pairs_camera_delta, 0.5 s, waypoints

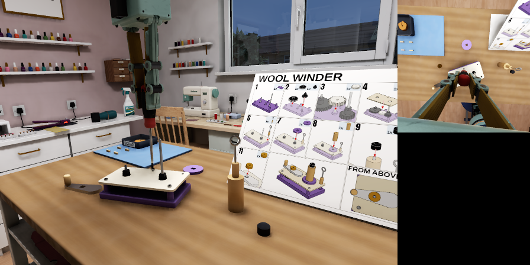R -119 -80 596, 4 97 22, 70 13 -70, 31. Base. Camera 270, -4 -97 -22

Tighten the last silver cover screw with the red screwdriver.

position x=-3 y=-1 z=+0 rotation rx=-1.9 ry=-45.6 rz=-10.4 grip=-31 | base forward=+0 left=+0 turn_left=+0.0
